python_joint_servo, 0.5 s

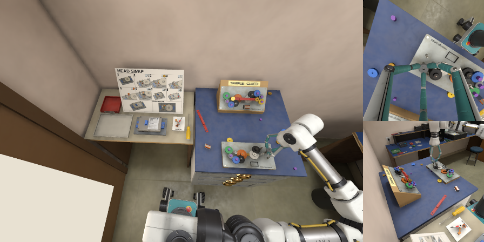R joints 107 85 -89 124 98 -100 -55, 439 -443 75, 0 0 -100, -8 100 0, 21, tips 0 -16 199, 15 9 199, -15 9 199. Torso joints 296. Base. Camera 109 -3 907, 47 7 -88, 13 -99 -1
arm.servo_j([1.863, 1.491, -1.555, 2.168, 1.711, -1.751, -0.966])
arm.gripper.move(0.021)
arm.move_thumb(0.000, -0.016, 0.199)
arm.move_index(0.015, 0.009, 0.199)
arm.move_middle(-0.015, 0.009, 0.199)
torso.move(0.296)
base.move(0.000, 0.000, 0.000)

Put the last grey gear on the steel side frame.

arm.servo_j([1.851, 1.494, -1.562, 2.171, 1.697, -1.740, -0.967])
arm.gripper.move(0.006)
arm.move_thumb(0.000, -0.006, 0.196)
arm.move_index(0.001, 0.000, 0.194)
arm.move_middle(-0.001, 0.001, 0.194)
